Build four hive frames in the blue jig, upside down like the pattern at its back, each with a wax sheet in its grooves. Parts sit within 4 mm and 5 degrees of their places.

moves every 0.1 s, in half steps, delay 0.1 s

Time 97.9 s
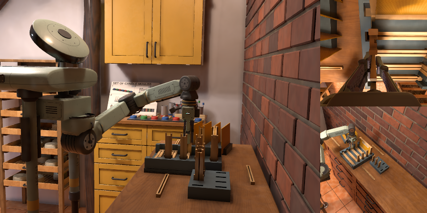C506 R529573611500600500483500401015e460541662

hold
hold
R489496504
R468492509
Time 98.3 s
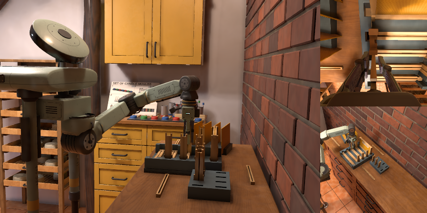C506 R529573611500600500483500401024e460541662

R447482507
R430470498
R439458477
R463450450
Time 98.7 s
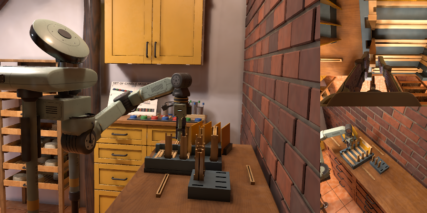C506 R518569612500600500483500401024e453540666

R491448423
R517450403
R532452393
R539458391e579472421
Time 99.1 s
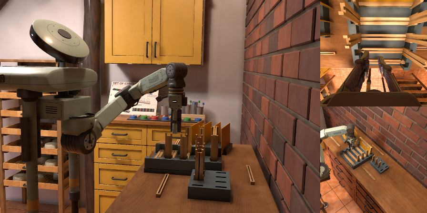C506 R515558597500600500483500401024e459531658

R539468393e576484418
R535476391
R531484384
R526492380
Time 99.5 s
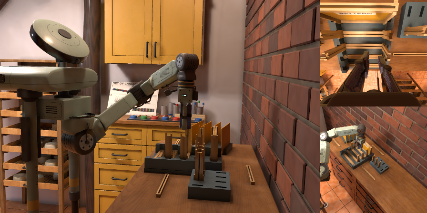C506 R523551573499600501483500401024e475526639

R526502382
R527506381
R527510389
R523514398
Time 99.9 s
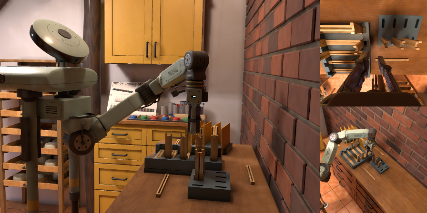C506 R529550546499600501483501401024e486523617

R517516417
R510514444
R506510469
R503506489
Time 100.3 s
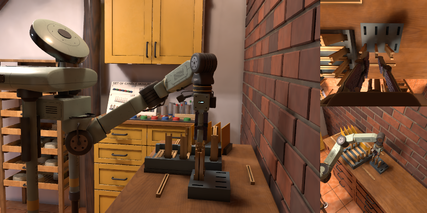C506 R532553528499600501483501401024e491524600

hold
hold
hold
R500518500e499500510
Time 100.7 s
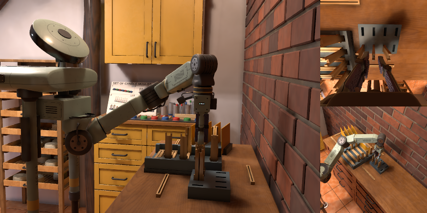C506 R533553527500600500483500401024e491525599

R500540500
R500560500499502498500
R500572500
R498570501
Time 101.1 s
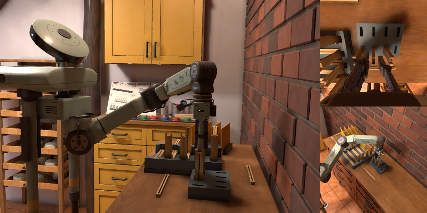C506 R533561527500600500483500402024e492527603

R498560501
R501540502
R500522500
R500510500
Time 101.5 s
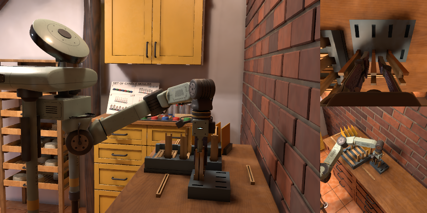C506 R533574527501600500482500402024e494532606

R500504500
hold
R500500500500500500476
hold
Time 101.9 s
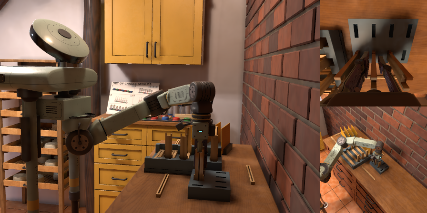C506 R533576527501600500482500402024e494533607

hold
hold
hold
hold
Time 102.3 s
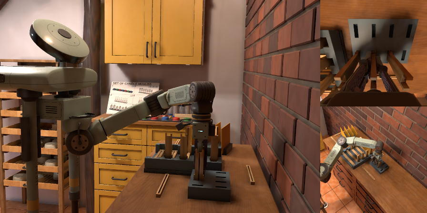C506 R533576527500600500482500402009e494533607

hold
hold
R500488500
R500466500
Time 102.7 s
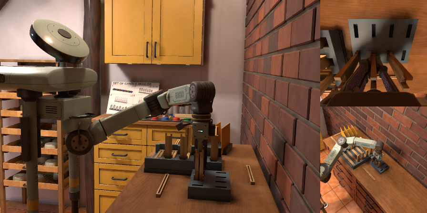C506 R533576527501600500482500402009e494533607

R500448500
R500442500
R499454498
R500478500
